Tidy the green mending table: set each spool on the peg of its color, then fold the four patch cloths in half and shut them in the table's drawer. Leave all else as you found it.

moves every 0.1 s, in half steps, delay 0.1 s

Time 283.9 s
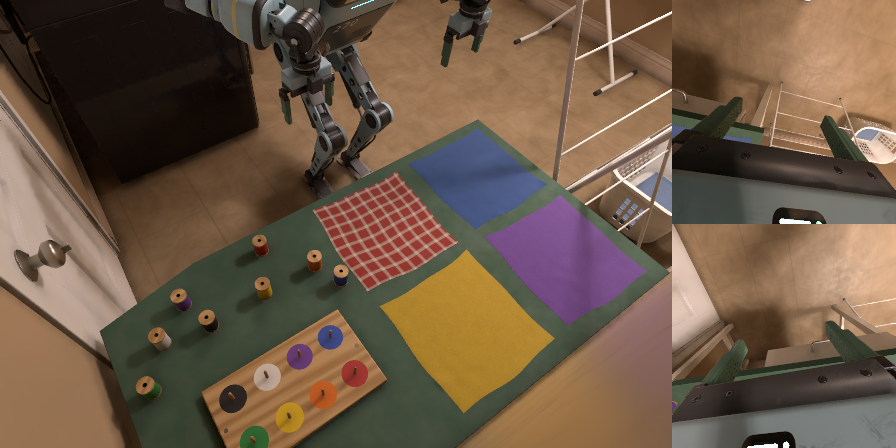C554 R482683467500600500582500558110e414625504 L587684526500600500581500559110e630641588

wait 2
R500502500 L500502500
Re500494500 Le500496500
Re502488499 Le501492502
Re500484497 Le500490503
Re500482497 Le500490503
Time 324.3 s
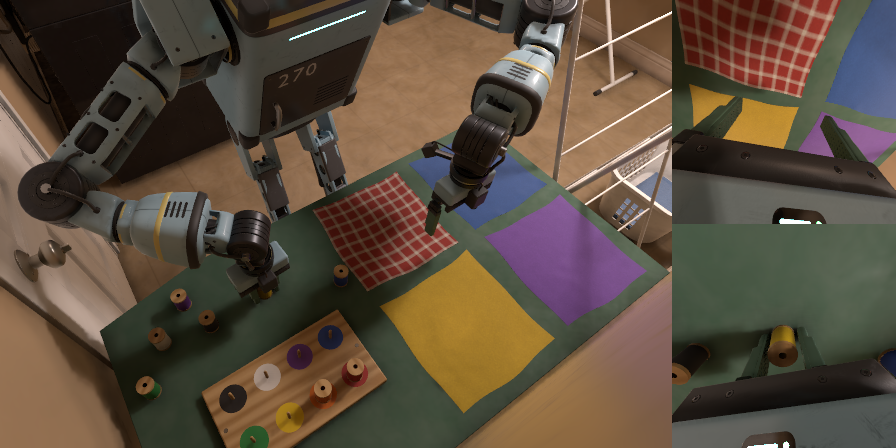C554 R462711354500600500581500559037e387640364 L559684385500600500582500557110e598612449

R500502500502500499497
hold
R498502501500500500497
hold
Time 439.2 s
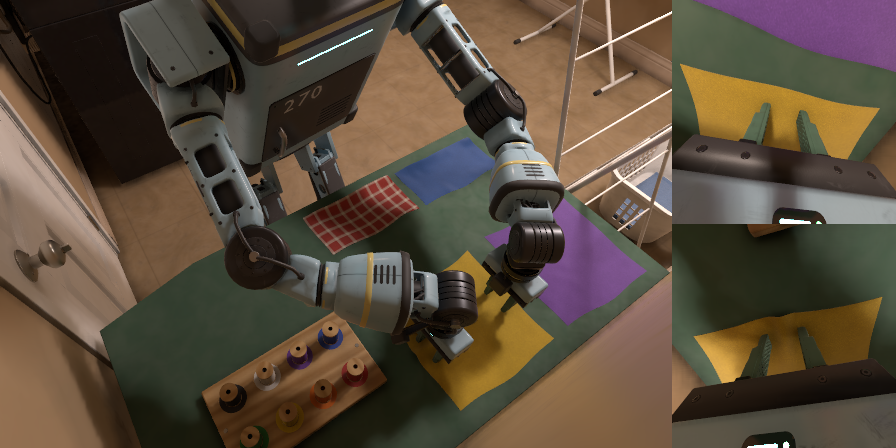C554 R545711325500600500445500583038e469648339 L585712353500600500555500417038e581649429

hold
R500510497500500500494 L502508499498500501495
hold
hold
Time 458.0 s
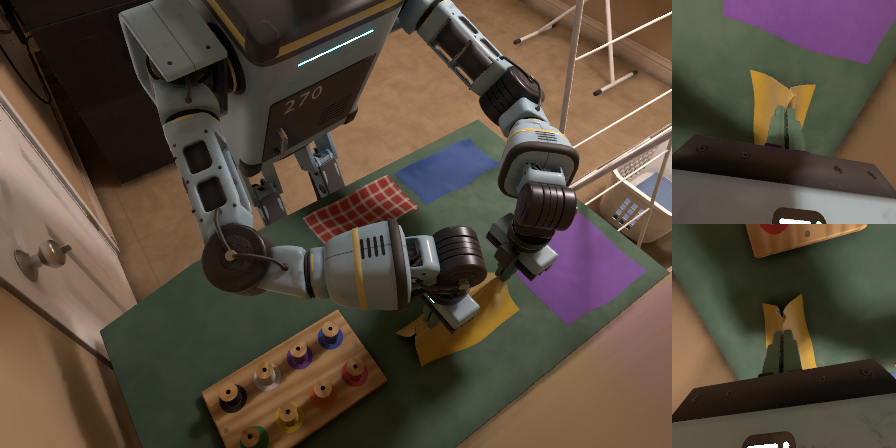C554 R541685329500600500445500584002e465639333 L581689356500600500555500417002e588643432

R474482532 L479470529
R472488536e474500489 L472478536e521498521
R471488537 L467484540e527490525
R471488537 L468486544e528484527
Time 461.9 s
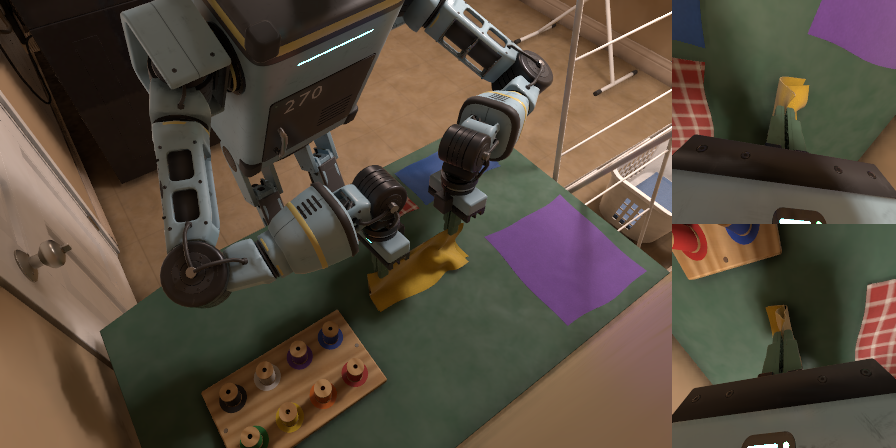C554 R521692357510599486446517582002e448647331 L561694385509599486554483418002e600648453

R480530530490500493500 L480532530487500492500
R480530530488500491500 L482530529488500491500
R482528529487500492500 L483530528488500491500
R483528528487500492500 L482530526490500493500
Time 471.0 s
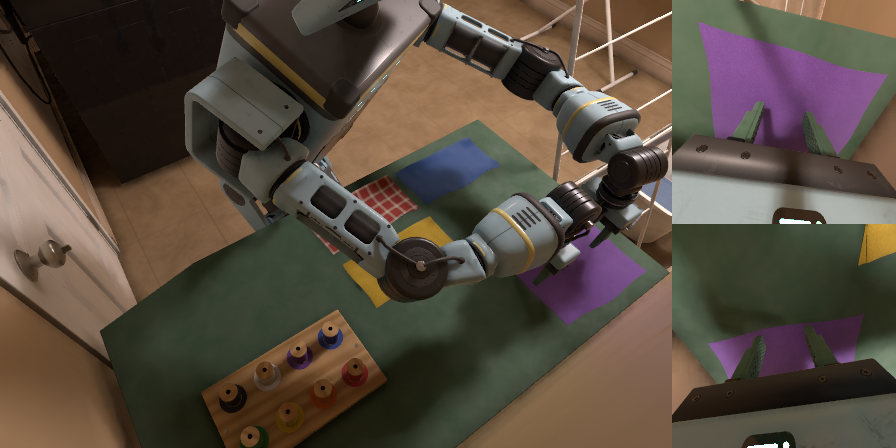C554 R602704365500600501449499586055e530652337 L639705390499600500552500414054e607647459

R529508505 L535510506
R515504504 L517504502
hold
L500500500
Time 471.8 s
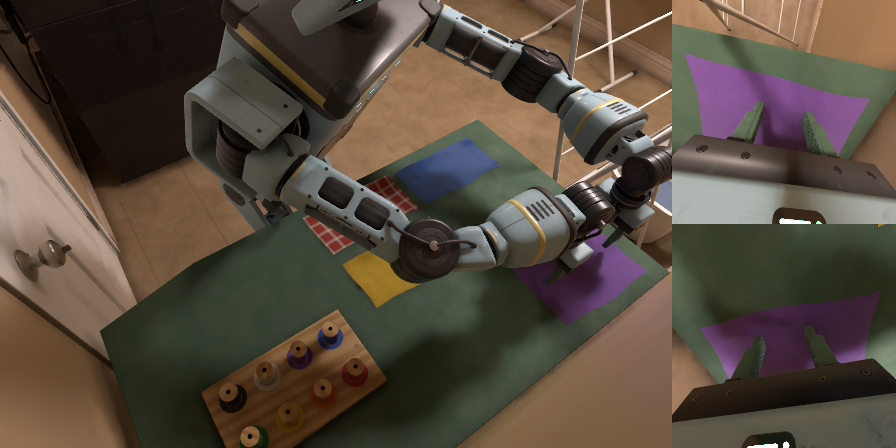C554 R608706367500600500448500586055e534651344 L647707391500600500552500414054e606647456

R496518505 L498506504
R496520505 L498504504
R500518503
R500514500 L500502500
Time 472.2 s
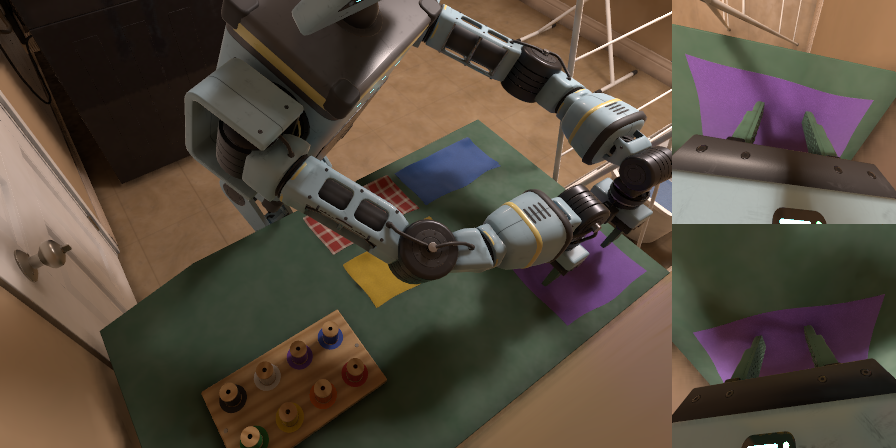C554 R607710367500600500449500586055e534652345 L646708392500600500552500414054e606647457

R500510500
R500510500500500500497
L500500500
hold
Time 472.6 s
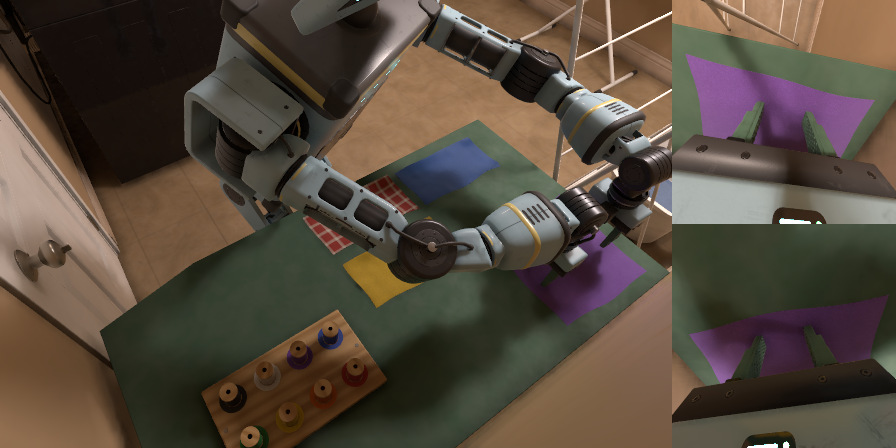C554 R608711368500600500448500586052e534653345 L646708392500600500552500414054e606647457

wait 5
L503500498
hold
hold
hold
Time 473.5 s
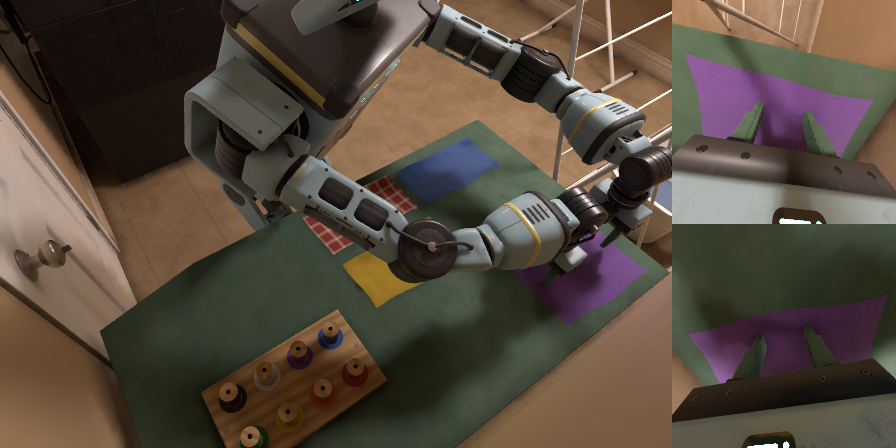C554 R608711368500600500448500586052e534653345 L646708392500600500552500415054e606647457

R500510497500500500496
hold
hold
hold
R499510498500500500493
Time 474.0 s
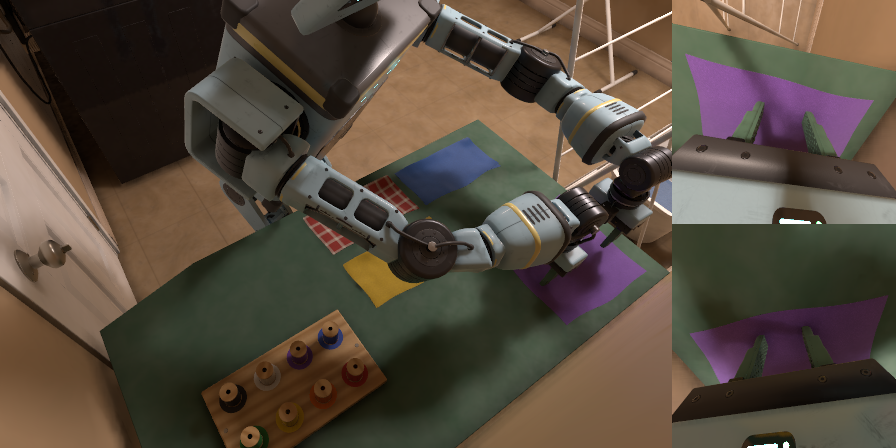C554 R608711368500600500448500585049e534653345 L646708392500600500552500415054e606647457

hold
hold
hold
R499510498500502500495
hold
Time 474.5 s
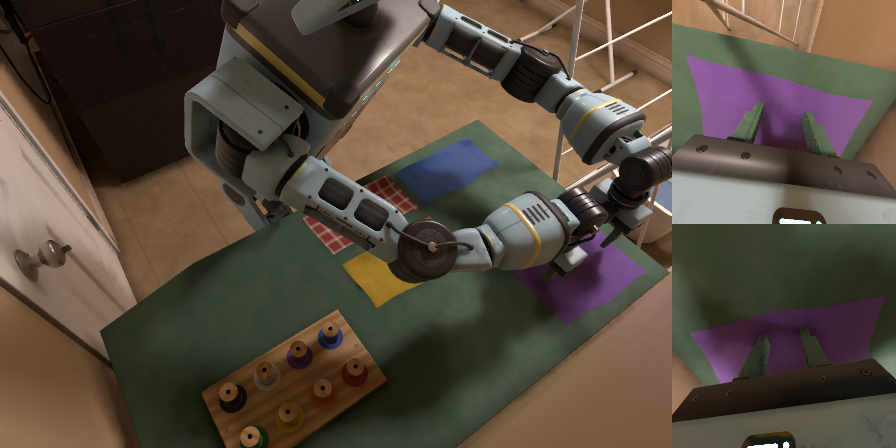C554 R608711368500600500448500585043e534653345 L646708392500600500552500414054e606647457

hold
hold
R500510497500500500494
hold
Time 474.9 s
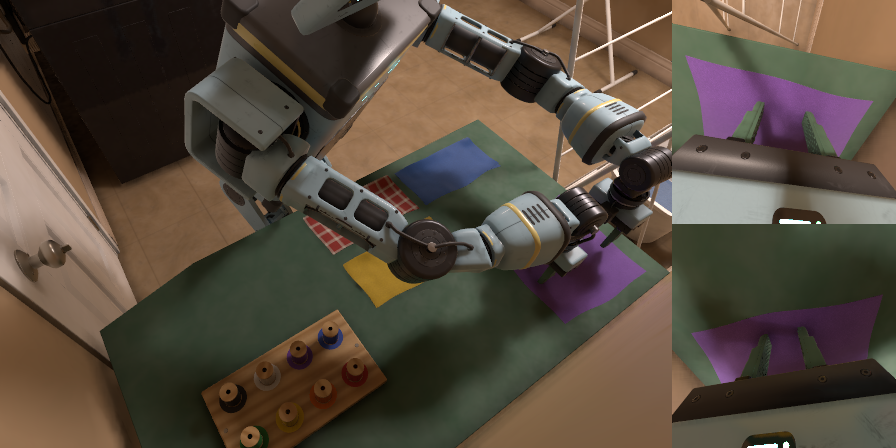C554 R608711368500600501448499586033e534653345 L646708392500600500552500414054e606647457

hold
hold
R499510498500500500494
hold
hold
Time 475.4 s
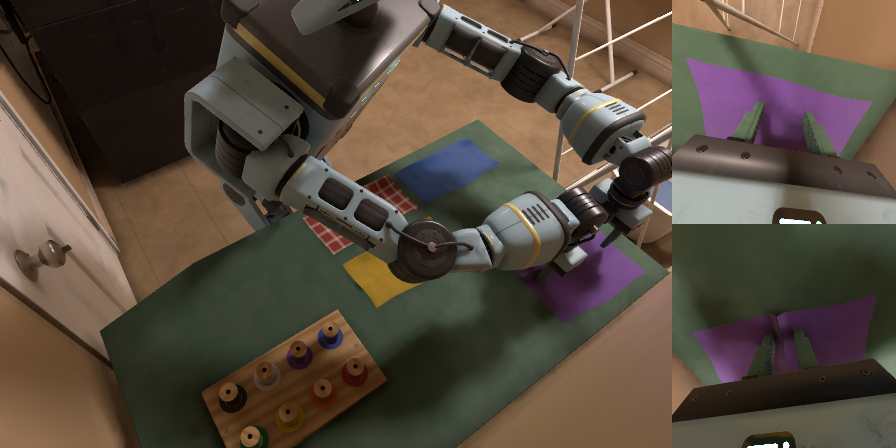C554 R608711368500600501448499586027e534653345 L646708392500600500552500414054e606647457

hold
R499510498498500501494
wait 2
R500510497
R500510497500500500494
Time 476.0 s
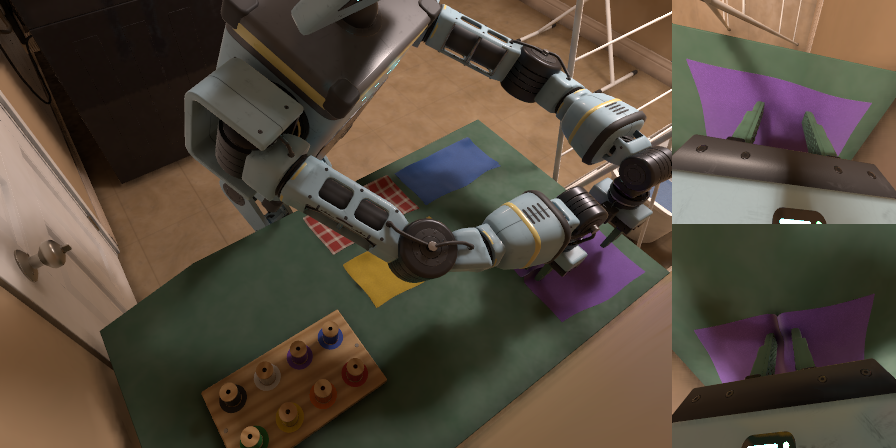C554 R608711368500600500448500585022e534653345 L646708392500600500552500415054e606647457

hold
hold
hold
R500510497499502498494
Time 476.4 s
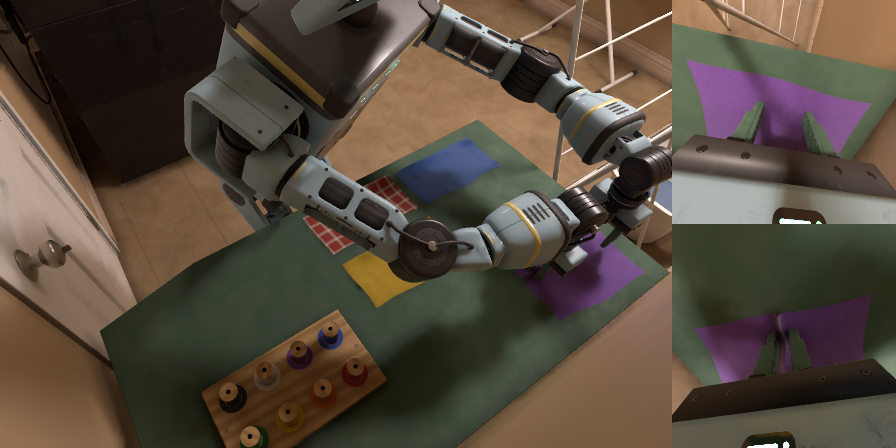C554 R608711368500600500448499585017e534653346 L646708392500600500552500414054e606647457

hold
R500510497500500500500
hold
R500510497500500500496
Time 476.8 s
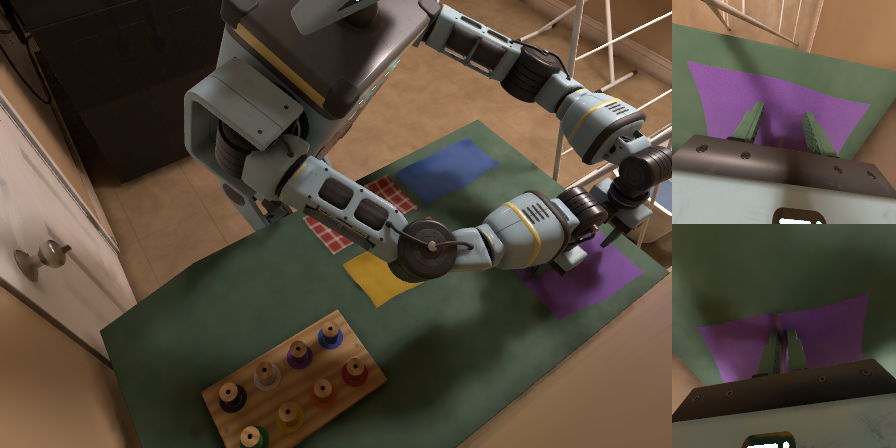C554 R608711368500600500448500586011e534653345 L646708392500600500552500415054e606647457

hold
hold
hold
R499510496500500500495
hold
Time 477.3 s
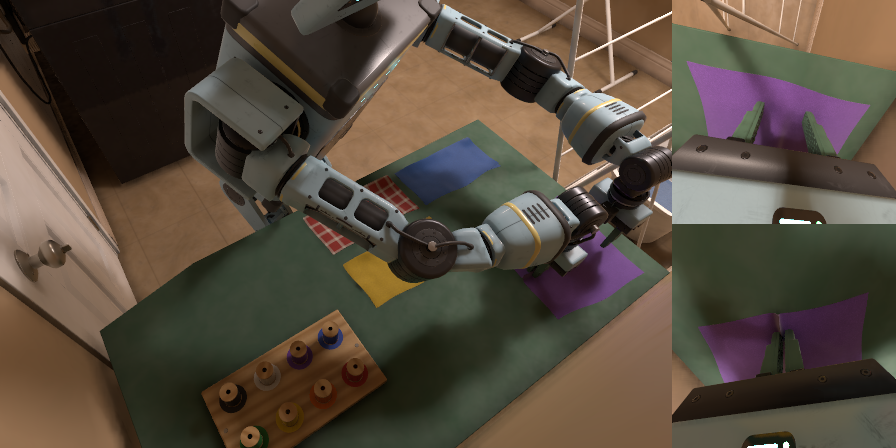C554 R608711368500600500448500586002e534653345 L646708392500600500552500415054e606647457

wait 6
R499502498
R499494498
R500484497e501486492
R499476498
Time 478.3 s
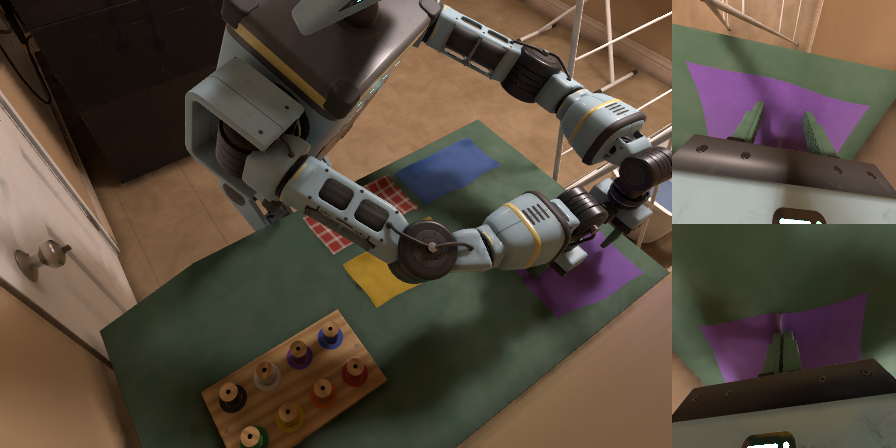C554 R608710368500600500448500586002e534653345 L646708392500600500552500414054e606647457

R500478500
R500486500
R500492500 L500508500
L500516500
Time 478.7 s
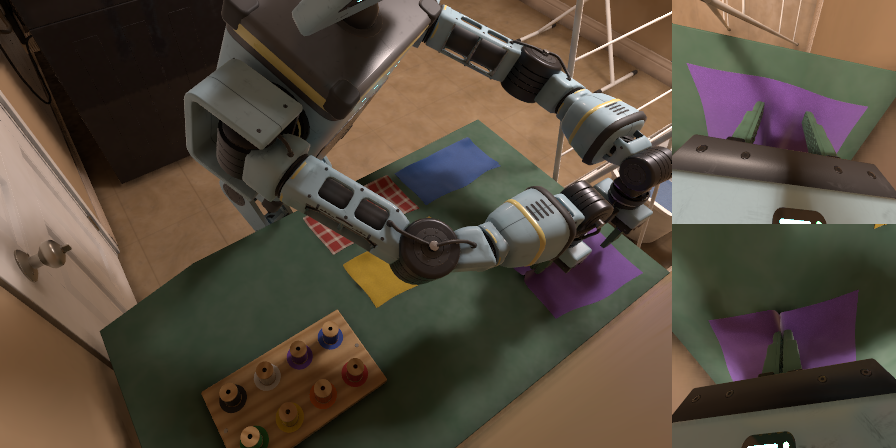C554 R608706368500600500448500586002e534650344 L646708392500600500552500414054e606647457

L500520500
L500516500
L500514500
L500510500
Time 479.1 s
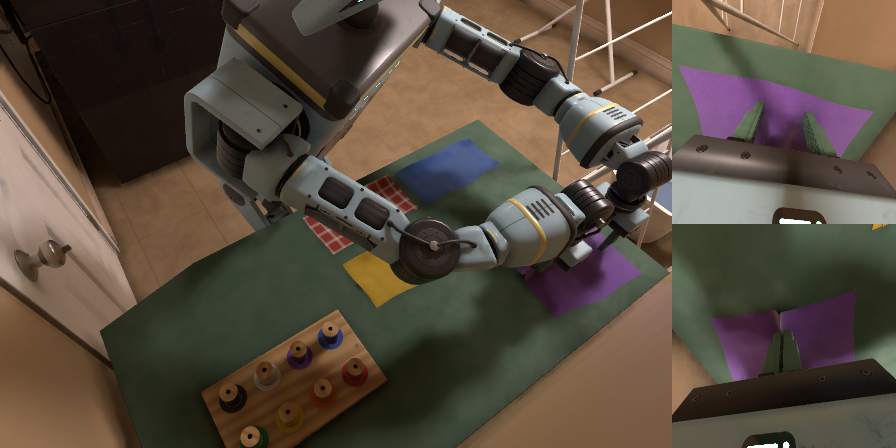C554 R608706368500600500448500586002e534650344 L646711392500600500552500414054e605649456

L500510500
hold
L500508500500500500494
hold
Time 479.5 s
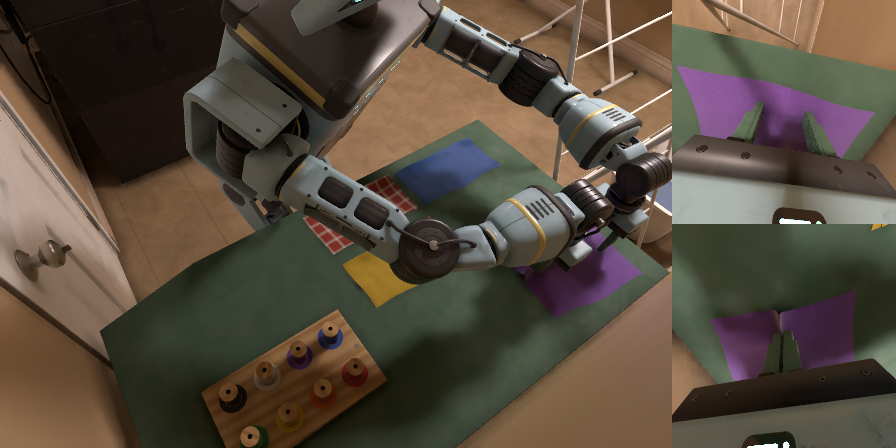C554 R607706368500600500448500586002e534650344 L646712392500600501552500414054e605649456

hold
hold
L500508500498500501494
hold
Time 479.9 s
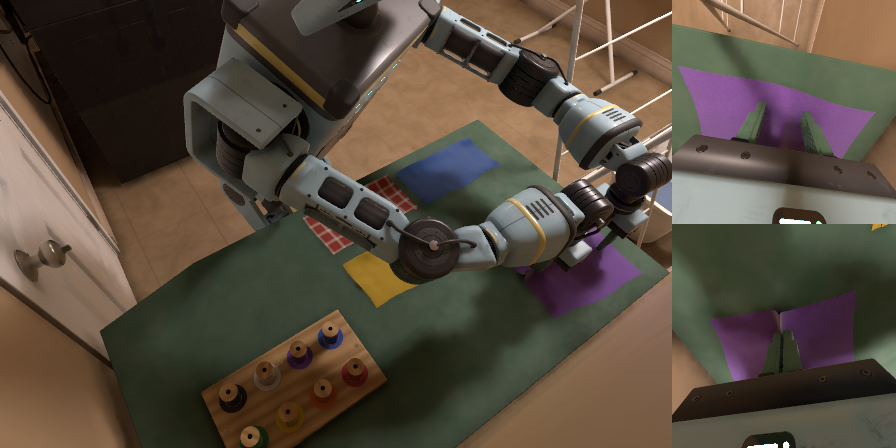C554 R607706368500600500448500586002e534650344 L646712392500600501552501414049e605649456

L500508500497500500494
hold
L502508499500500500495
hold
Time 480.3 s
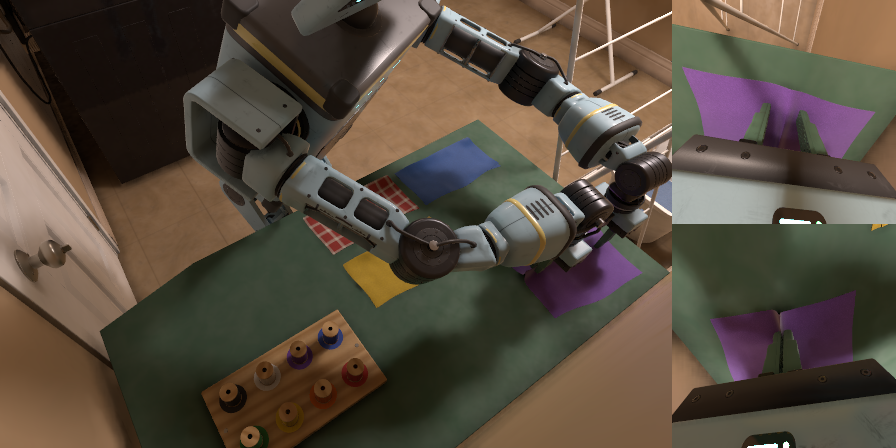C554 R607706368500600500448500586002e534650344 L646712392500600500552500414037e605649457

R502502499 L500508497499500498494
hold
L502508499498500501494
hold
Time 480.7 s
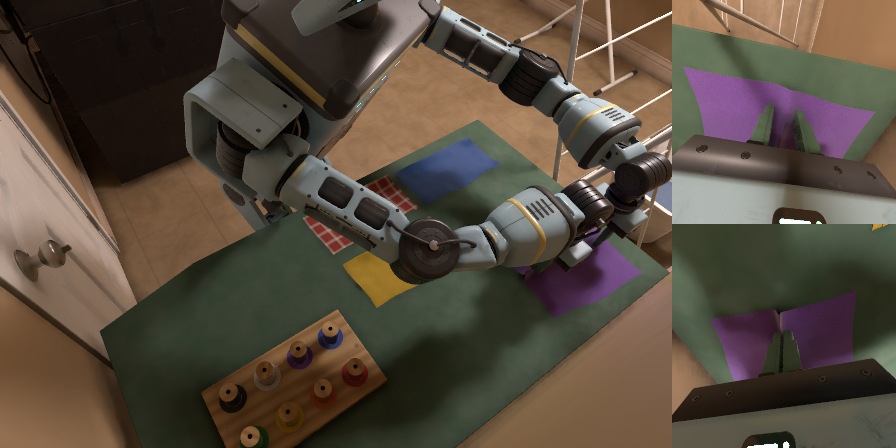C554 R607706368500600500448500586002e534650344 L646712392501600501552500414028e605649456

L500508497498500501494
hold
L502508499499500498494
hold
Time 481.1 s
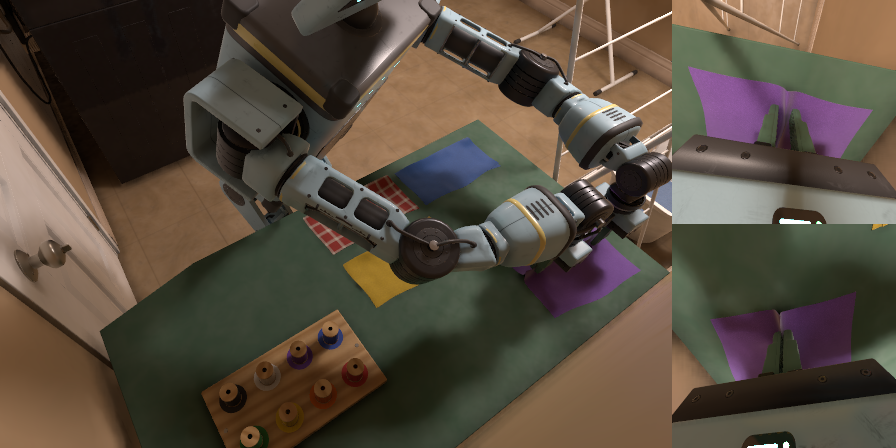C554 R607706368500600500448500586002e534650344 L646712392500600500551501414017e605649456

L500508500500500500496
hold
L502508499498500501495
hold
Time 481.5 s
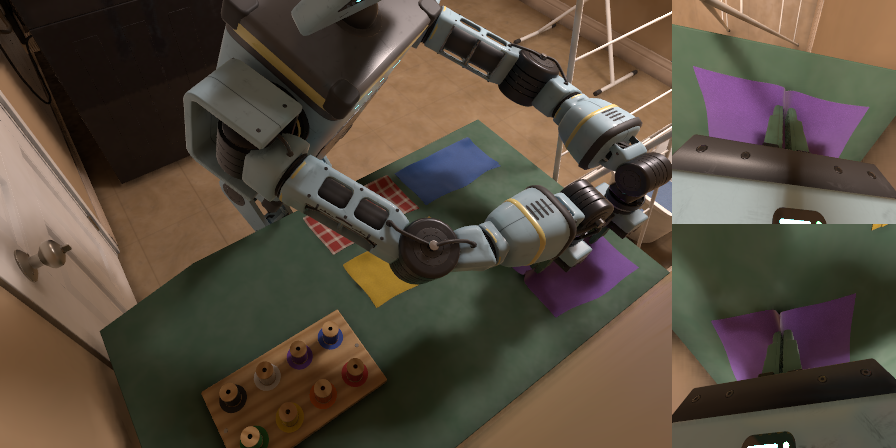C554 R607706368500600500448500586002e534650344 L646712392500600501551500414006e605649456

hold
hold
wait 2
R499492498 L500498500e504492505
R498482497 L497484500
